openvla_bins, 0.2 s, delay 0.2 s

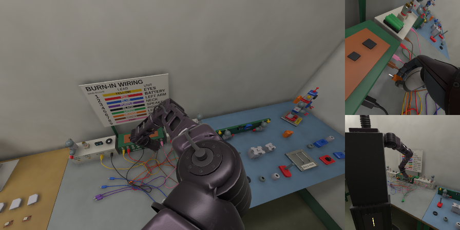R -119 212 807, -18 65 74, 97 0 24, 6, tips 13 28 104, 21 47 105, 4 47 105, -9 36 47, -18 35 43. Base. Head -60 46. Camera 794, 0 -69 -72

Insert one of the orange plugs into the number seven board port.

127 129 133 128 128 128 0 128 128 128 128 128 128 128 128 128 128 128 128 128 128 128 128 128 128 128 128
